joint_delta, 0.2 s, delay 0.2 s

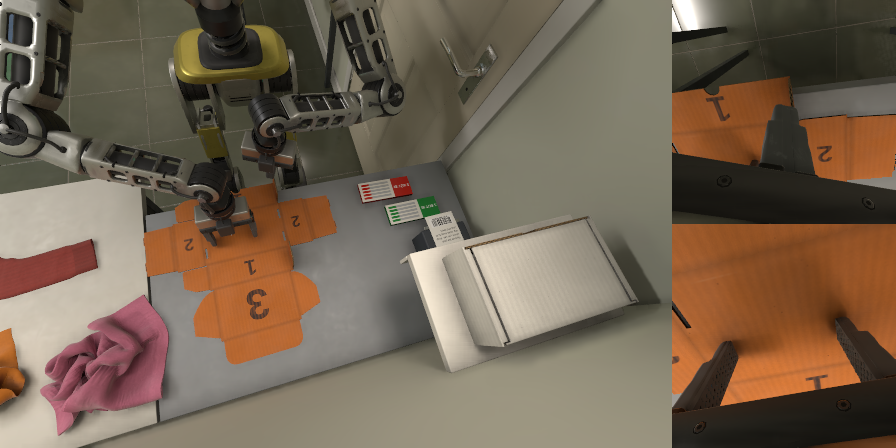R joints 59 26 -89 94 49 -75 70, 437 -70 16, 21 1 -98, -6 100 0, 89. L joints 40 25 -66 118 50 -103 57, 313 46 83, 0 -8 -100, 34 94 -7, 0. Torso joints 451. Base. Camera 699 50 757, -31 18 -93, 22 97 11

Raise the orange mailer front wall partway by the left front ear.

R492496494485493512498501 L565510403519536524157501 T499 B500500500
